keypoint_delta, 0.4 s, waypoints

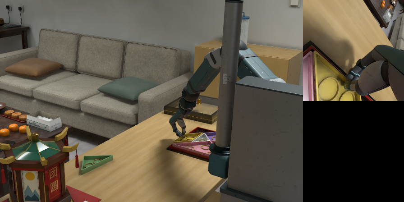R 151 799 1798, 32 95 0, -75 25 61, 0, tips 14 38 125, 21 51 125, 5 54 126. Base. Camera 834, 0 33 94, 100 -1 0

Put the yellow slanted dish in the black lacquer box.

R500500500507498494493502506t500494500i500505500m500506500 B499500500
